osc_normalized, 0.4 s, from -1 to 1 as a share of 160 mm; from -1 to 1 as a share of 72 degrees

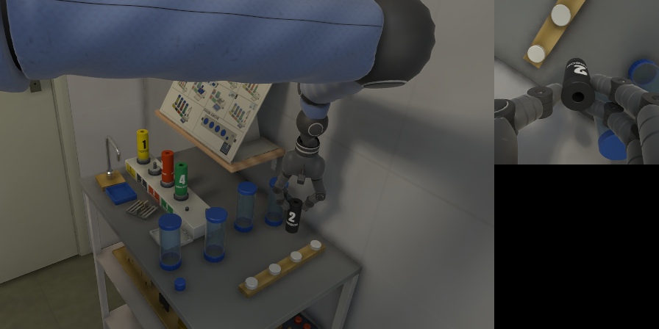R 829 -533 145, 12 3 -99, -12 99 2, 26, tips 0 -25 176, 15 25 178, -15 21 177. Base. Camera -124 -708 814, 81 28 -51, 37 -92 8

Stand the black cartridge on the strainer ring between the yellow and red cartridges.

[-0.318, 0.486, 0.175, 0.001, 0.006, 0.018, 0.86, 0.000, 0.013, -0.006, 0.000, -0.013, -0.006, 0.000, -0.007, -0.006, 0.000, 0.000, 0.000]
